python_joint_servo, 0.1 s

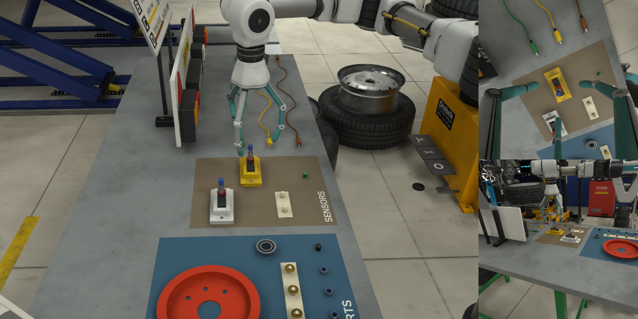R joints 97 79 -87 103 -89 96 79, 462 -408 102, 0 0 -100, -57 82 0, 98, tips 0 -53 200, 49 28 199, -49 28 199. Torso joints 288. Base. Camera 526 481 652, -3 -83 -56, -100 5 -1
arm.servo_j([1.701, 1.385, -1.511, 1.794, -1.549, 1.670, 1.380])
arm.gripper.move(0.098)
arm.move_thumb(0.000, -0.053, 0.200)
arm.move_index(0.049, 0.028, 0.199)
arm.move_middle(-0.049, 0.028, 0.199)
torso.move(0.288)
base.move(0.000, 0.000, 0.000)

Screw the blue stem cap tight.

arm.servo_j([1.678, 1.387, -1.496, 1.796, -1.554, 1.663, 0.804])
arm.gripper.move(0.078)
arm.move_thumb(0.000, -0.041, 0.195)
arm.move_index(0.039, 0.022, 0.199)
arm.move_middle(-0.039, 0.022, 0.199)
